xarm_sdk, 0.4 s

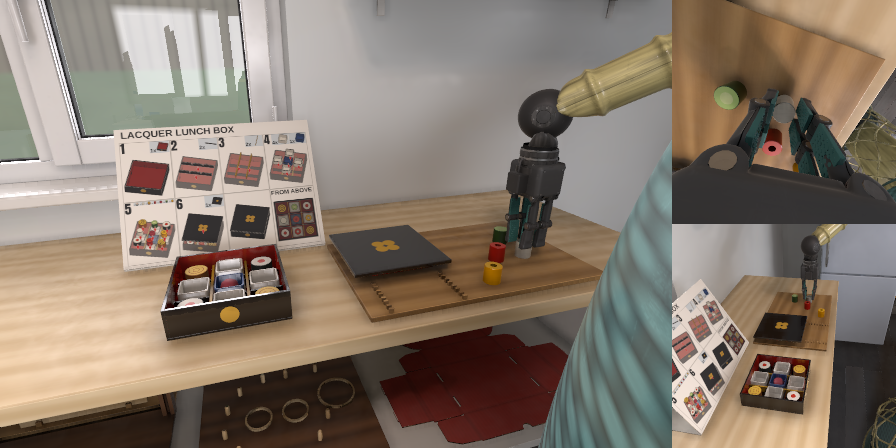R 671 -212 55, -1 0 -100, -99 -14 1, 27. Base. Camera 29 233 356, 93 -10 -36, -11 -99 -3
arm.set_servo_cartesian([670.7, -211.7, 55.1, 179.6, 0.1, -81.9])
arm.set_gripper_position(206)
base.move(0.0, 0.0, 0.0)

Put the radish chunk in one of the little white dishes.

arm.set_servo_cartesian([670.3, -212.0, 70.7, 179.6, 0.0, -82.0])
arm.set_gripper_position(174)
base.move(0.0, 0.1, 0.0)
